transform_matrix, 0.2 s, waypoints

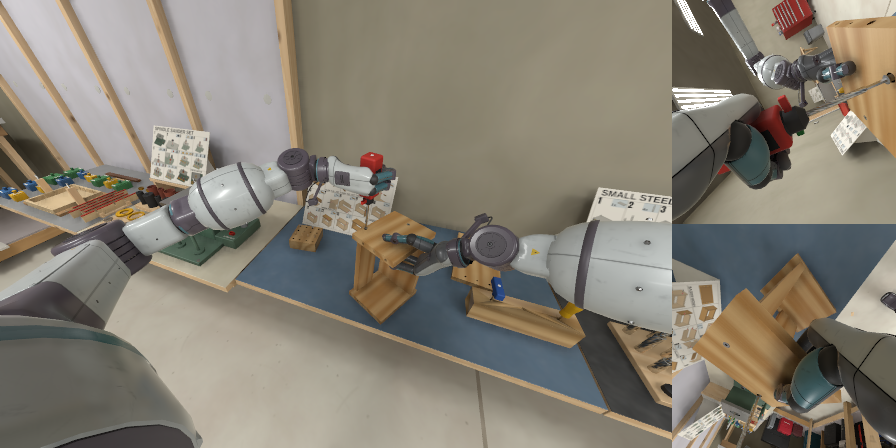R 667 179 1038, 2 100 1, 1 1 -100, 11, tips 20 40 153, 29 71 155, 6 72 154. L 738 221 1205, 88 -48 -4, 47 87 -12, 0, tips 13 -56 140, 27 -38 131, 8 -44 97. Base. Head 33 36. Camera 192 47 1451, 68 44 -59, 54 -84 0
right matrix: 1.000 0.014 0.021 0.667 -0.022 0.011 1.000 0.179 0.014 -1.000 0.011 1.038; gripper: 0.011; thumb: 0.020 0.040 0.153; index: 0.029 0.071 0.155; middle: 0.006 0.072 0.154
left matrix: -0.095 0.469 0.878 0.738 -0.090 0.874 -0.477 0.221 -0.991 -0.124 -0.041 1.205; gripper: 0.000; thumb: 0.013 -0.056 0.140; index: 0.027 -0.038 0.131; middle: 0.008 -0.044 0.097
base: 0.000 0.000 0.000
head: 0.571 0.633

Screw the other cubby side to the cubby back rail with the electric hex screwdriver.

right matrix: 1.000 0.018 0.018 0.667 -0.019 0.016 1.000 0.178 0.018 -1.000 0.016 1.038; gripper: 0.000; thumb: 0.024 0.079 0.136; index: 0.029 0.044 0.142; middle: 0.006 0.060 0.149
left matrix: -0.100 0.499 0.861 0.737 -0.092 0.857 -0.507 0.220 -0.991 -0.130 -0.039 1.198; thumb: 0.017 -0.075 0.133; index: 0.027 -0.035 0.128; middle: 0.009 -0.039 0.093
head: 0.569 0.633
